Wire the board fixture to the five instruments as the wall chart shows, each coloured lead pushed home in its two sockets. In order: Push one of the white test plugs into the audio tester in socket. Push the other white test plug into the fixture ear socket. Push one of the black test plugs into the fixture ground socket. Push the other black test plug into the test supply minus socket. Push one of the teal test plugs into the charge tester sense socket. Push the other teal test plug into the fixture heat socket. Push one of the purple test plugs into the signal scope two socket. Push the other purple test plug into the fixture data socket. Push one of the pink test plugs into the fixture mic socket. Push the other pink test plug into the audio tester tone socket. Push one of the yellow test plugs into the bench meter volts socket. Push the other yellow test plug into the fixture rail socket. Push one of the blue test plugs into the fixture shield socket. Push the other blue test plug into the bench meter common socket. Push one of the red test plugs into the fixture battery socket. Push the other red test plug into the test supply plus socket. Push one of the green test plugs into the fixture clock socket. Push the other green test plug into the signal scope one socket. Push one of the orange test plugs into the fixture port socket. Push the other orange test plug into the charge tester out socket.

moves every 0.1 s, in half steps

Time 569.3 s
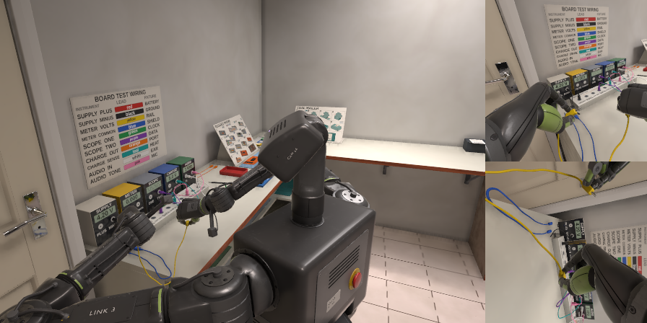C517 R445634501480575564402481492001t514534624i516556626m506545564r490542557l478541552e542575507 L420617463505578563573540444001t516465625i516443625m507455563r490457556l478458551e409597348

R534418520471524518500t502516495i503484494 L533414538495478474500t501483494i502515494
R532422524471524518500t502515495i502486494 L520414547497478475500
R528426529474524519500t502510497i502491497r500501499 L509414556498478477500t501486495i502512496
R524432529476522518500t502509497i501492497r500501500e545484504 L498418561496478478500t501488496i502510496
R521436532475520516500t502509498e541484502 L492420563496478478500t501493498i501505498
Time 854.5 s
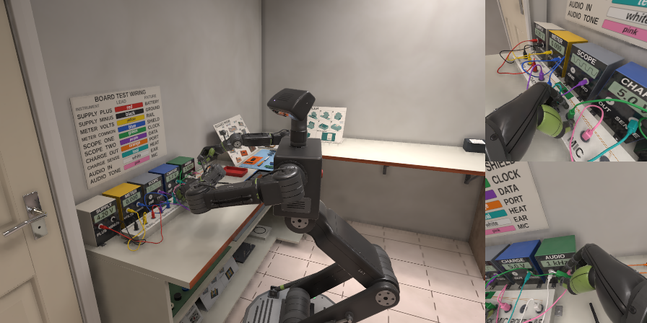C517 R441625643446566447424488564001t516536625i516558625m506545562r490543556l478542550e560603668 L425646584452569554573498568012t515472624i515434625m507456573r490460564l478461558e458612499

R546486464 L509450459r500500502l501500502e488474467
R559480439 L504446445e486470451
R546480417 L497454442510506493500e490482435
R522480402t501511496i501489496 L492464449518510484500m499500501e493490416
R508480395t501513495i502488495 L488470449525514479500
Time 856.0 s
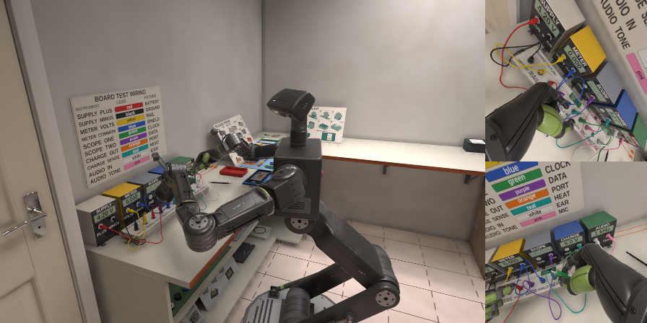C517 R441614580442565452444511582000t515536624i516559625m506545562r490543556l478542550e506616645 L419621548505536593570432522012t515472624i515434625m506456574r490460566l479461560e467611442

R461502457483536480500 L490486465521512482500
R459508461483534480500t501509497 L492488472521512482500
R455512466481534481500 L492486476521512482500
R450516472480534483500e461494437 L495488479521512482500
R449518478480534483500e467488442 L496490481523512483500
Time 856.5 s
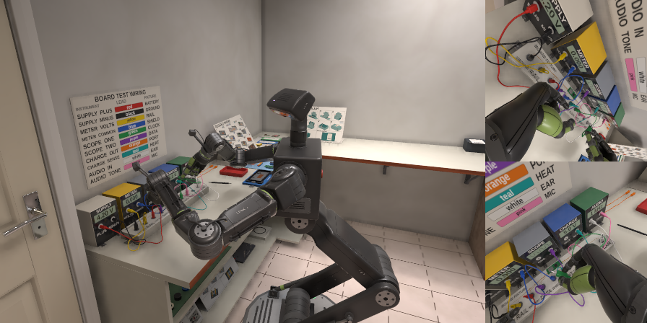C517 R428617570439568459478535591000t515537624i516559625m506545562r490543556l478542550e490615624 L416618540521514597558418499012t515472624i515434625m506456574r490460566l479461560e471614438

R448524483480534480500t502509497i502490497e473480453 L497492485523512483500
R446528487480534480500t502508498e476470461 L497494490521512482500
R442532495480534483500t502510497i502488496e480474463 L499496496517510485500
R442536503480534483500t503512496i502487495e482486456 L500498500513508491500
R444540509480534483500t503515495i502485495e486494453 L501498502508504494500
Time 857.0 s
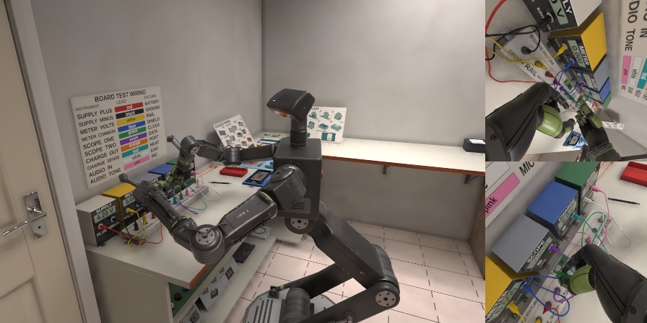C517 R412626568440572465515553584000t514537624i516559625m506545562r490543556l478542550e484610612 L416616537530493595544413479012t515472624i515434625m506456574r490460566l479461560e471618440

R448542511481532484500t504517494i503483494e486492453
R463532510486524488500t504518493i503482493
R480520510491516492500t505519493i503480492
R492508506t504515495i501483493
R498502504t504509497i499488495
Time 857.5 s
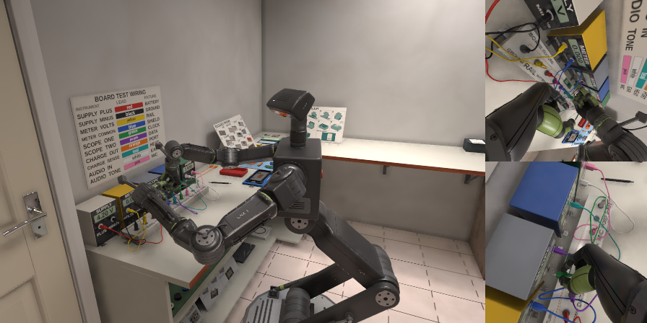C517 R402634570442575469537559572000t514538624i518559626m506545562r490543556l478542550e481608603 L416616537531491595543412478012t515472624i515434625m506456574r490460566l479461560e471619440

Rt504507498i499490497
Ri501491497
hold
hold
hold
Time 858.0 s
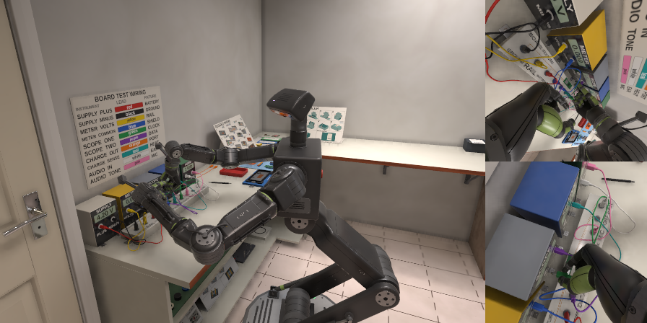C517 R402634570441575469536559572000t515536624i516559626m506545562r490543556l478542550e481608604 L416616537531492595543412478012t515472624i515434625m506456574r490460566l479461560e471619440

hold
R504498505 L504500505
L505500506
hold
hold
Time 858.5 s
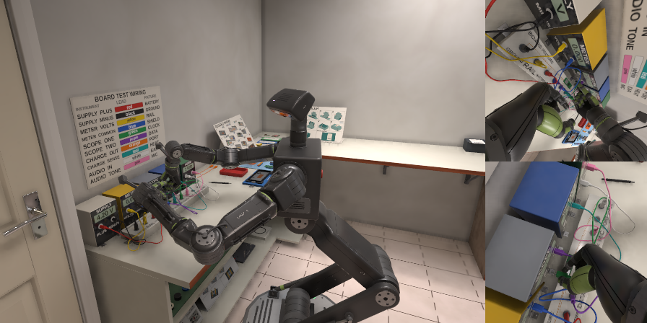C517 R402634571441575469536559572001t516536624i516559625m506545562r490543556l478542550e482608604 L416616538531492595543412478012t515472624i515434625m506456574r490460566l479461560e471619440

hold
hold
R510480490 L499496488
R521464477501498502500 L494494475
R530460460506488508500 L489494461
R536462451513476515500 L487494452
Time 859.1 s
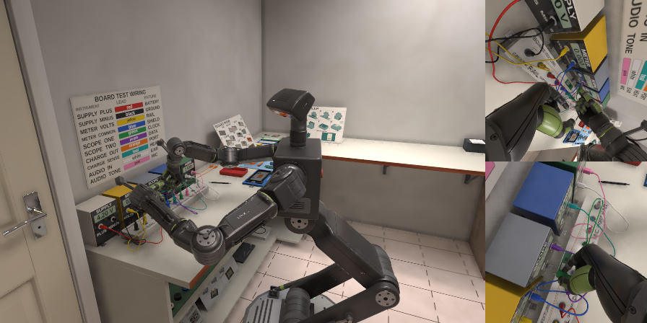C517 R406629566441574468532558575001t516536624i516559625m506545562r490543556l478542550e481607603 L414616533531492595543412478012t515472624i515434625m506456574r490460566l479461560e472618438

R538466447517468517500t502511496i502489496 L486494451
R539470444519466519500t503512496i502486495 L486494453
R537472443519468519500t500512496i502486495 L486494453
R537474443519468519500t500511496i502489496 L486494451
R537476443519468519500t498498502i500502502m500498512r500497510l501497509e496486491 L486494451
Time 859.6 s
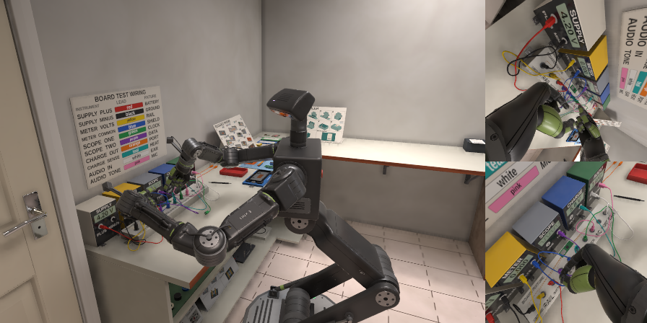C517 R416621550439570463498546589000t516543622i517553624m506545562r490543556l478542550e481607603 L409615519531491595543412478012t515472624i515434625m506456574r490460566l479461560e474617435

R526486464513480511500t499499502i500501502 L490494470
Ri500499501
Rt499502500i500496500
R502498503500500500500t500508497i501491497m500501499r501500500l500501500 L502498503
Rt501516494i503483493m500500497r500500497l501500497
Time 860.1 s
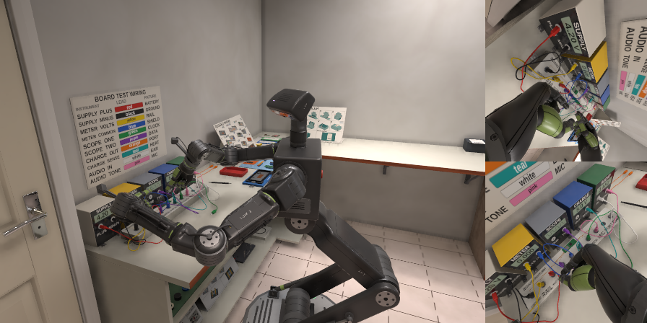C517 R418619545439569461488540591000t515541624i516553626m506543574r490540566l479539559e481606602 L408615515531492595543412478012t515472624i515434625m506456574r490460566l479461560e474616435

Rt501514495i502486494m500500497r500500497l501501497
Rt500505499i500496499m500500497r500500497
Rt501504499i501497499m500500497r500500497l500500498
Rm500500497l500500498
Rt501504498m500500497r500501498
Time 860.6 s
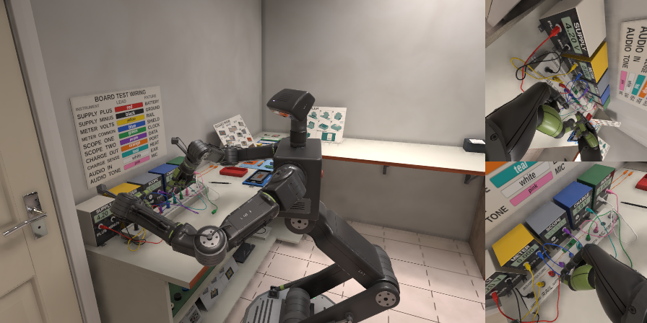C517 R419619545439569461488540591000t515542624i517553626m507543569r490540561l479540555e481606602 L408615515531492595543412478012t515472624i515434625m506456574r490460566l479461560e474616435

Rl500501499 L503496500
R509484508t500501499i500498499m500501500r500501500l500501500 L498494487
R517468517t500494500i499505500m500500504r500500502l500500502e500478517 L491492464
R499460526501494504500t500488500i498512500m500500506r500498503l500499504e503464535 L488492447
R469462535503484508500t500487500i498512500m500500506r500498504e506464542 L488492439
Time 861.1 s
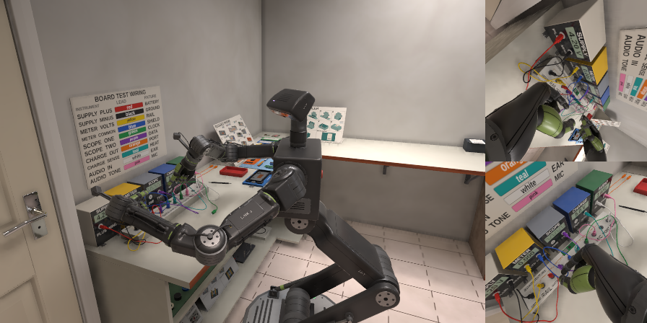C517 R419614548439568461485539591000t515537624i516557626m507544571r490540562l478540556e481601606 L406614507531492595543412478012t515472624i515434625m506456574r490460566l479461560e474615434

R436484534505476514500t500491500m500500502r500499503l501499503e508486538 L492494456
R414514528507468517500m500500502e507510527
R415534525510464517500r500501501e510522527 L506498508503500500500
R429544525513464518500r500501501e514524532 L514500522
R469538525516462518500e519530543 L515500521500498500500
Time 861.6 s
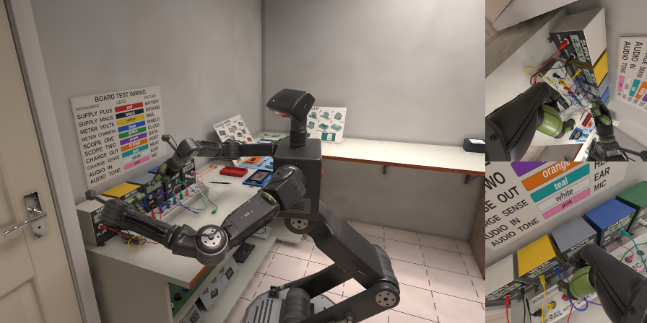C517 R399618555443565449455527585012t515528624i515566626m507544575r490540565l479539559e484602615 L405614504531490595543412477012t515472624i515434625m506456574r490460566l479461560e475615433

R516528528517462517500e528536559 L511498515
R557520530519462513500t500501500 L506498508500500500500
R580518531520462507500
R592518531521464505500
R598518532521466502500
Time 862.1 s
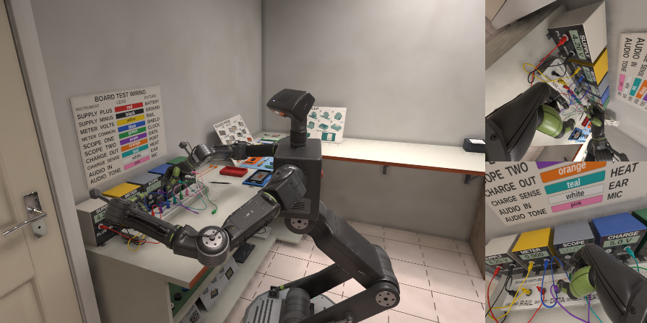C517 R414624563456570444426507567011t515529624i515566626m507544575r490540566l479539559e495609635 L406614506530490595543412478012t515472624i515434625m506456574r490460566l479461560e475615432

R600520531522468499500e559494573
R600520528520468497500
R600520528520466497500
R600524528521466495500
R594526527522464493500
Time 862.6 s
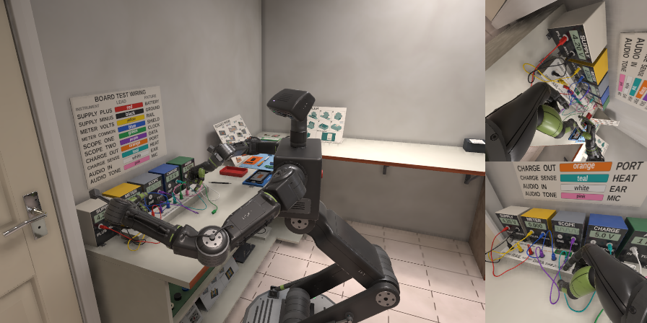C517 R441631571474582449409497541011t515529624i515566626m507544575r490540566l479539559e512607652 L406614506530490595543412478012t515472624i515434625m506456574r490460566l479461560e475615433

R589530524524462492500e558480542
R583536521521466492500
R573542518517470493500
R554544513511478495500
R529538509
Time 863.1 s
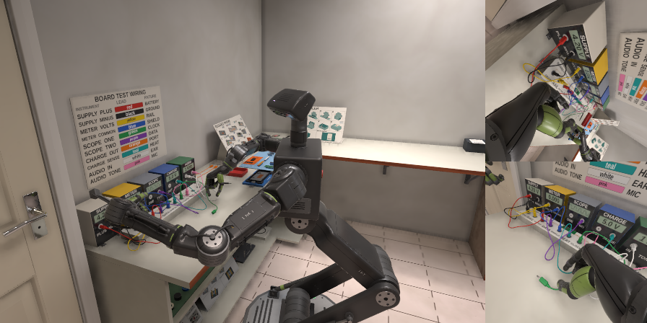C517 R462642576492591459401497513011t515529624i515566626m507544575r490540566l479539559e526606661 L406614506530490595543412478012t515472624i515434625m506456574r490460566l479461560e475615433

R512524503
hold
hold
R501498502
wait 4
R503498500502500499500
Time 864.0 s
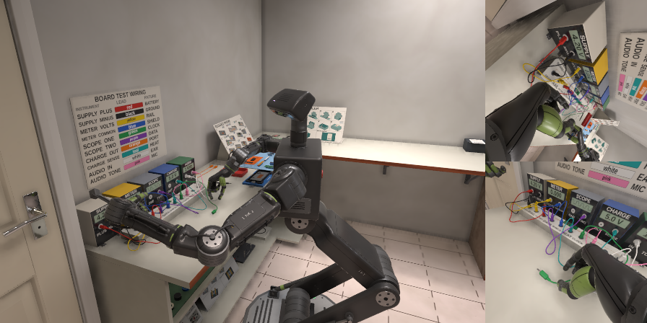C517 R464646577493591459401498512011t515529624i515566626m507544575r490540566l479539559e528607661 L406614506530490595543412478012t515472624i515434625m506456574r490460566l479461560e475615433

L503496500
hold
hold
R501502492500508500500
R500506480500518500500
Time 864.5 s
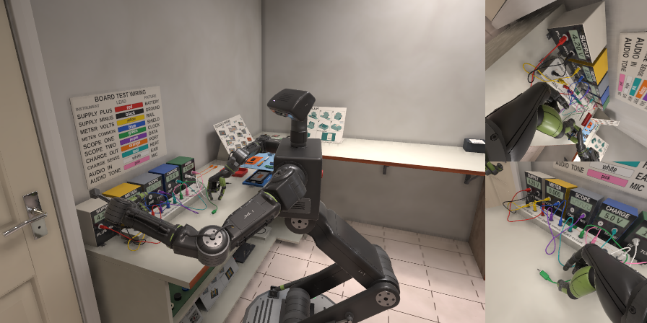C517 R464646576492591460401498517011t515529624i515566626m507544575r490540566l479539559e526608661 L406614506530490595543412478012t515472624i515434625m506456574r490460566l479461560e475615433

R501510467503526500500 L502498499
R499510458504534499500
R499514458504538499500e417528437
R501518464503534500500e430526435
R502518479503520500500
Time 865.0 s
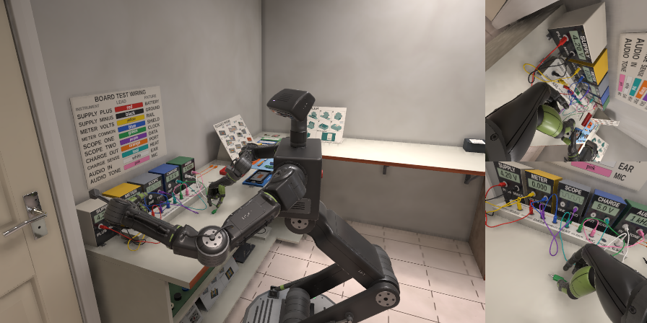C517 R463650566481592466411498545011t515529624i515566626m507544575r490540566l479539559e508615647 L406614505530490595543412478012t515472624i515434625m506456574r490460566l479461560e475615432

R501518492
R502510499500502500500
R503502500
hold
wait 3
R503500500
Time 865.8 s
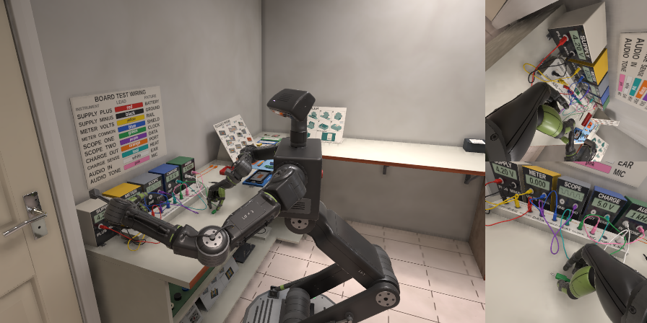C517 R462652565480592467411498546011t515529624i515566626m507544575r490540566l479539559e506617644 L406614505530490595543412478012t515472624i515434625m506456574r490460566l479461560e475615432

R503502500
R501506502
R501506502
R501506502
R503508500
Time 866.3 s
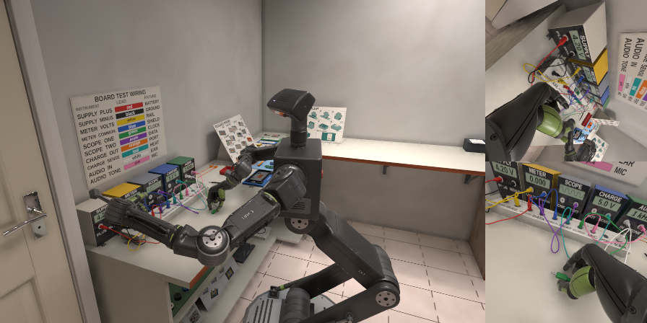C517 R462654565480592467411498546011t515529624i515566626m507544575r490540566l479539559e506618644 L406614505530490595543412478012t515472624i515434625m506456574r490460566l479461560e475615432

R503508500
R501508502
R501508502
R503508500
R501498502
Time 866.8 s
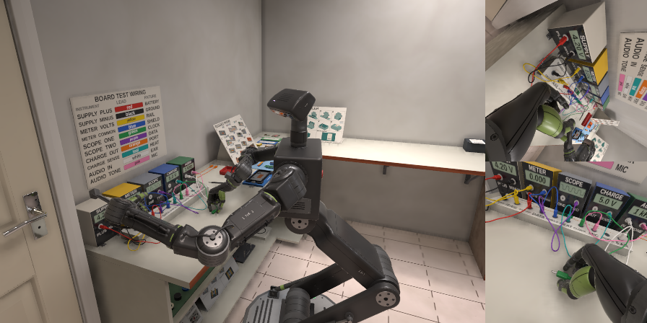C517 R462656565480592467411498546010t515529624i515566626m507544575r490540566l479539559e507619644 L406614505530490595543412478012t515472624i515434625m506456574r490460566l479461560e475615432

R501498502t500502500i501496499m500500499
Rt500506499i501492498m500500497r500500498l500500498
Rt501510498i502489497r500500497l500500497
Ri501491498m500500497
Rt501507498i501493498m500500497r500500497l501500497
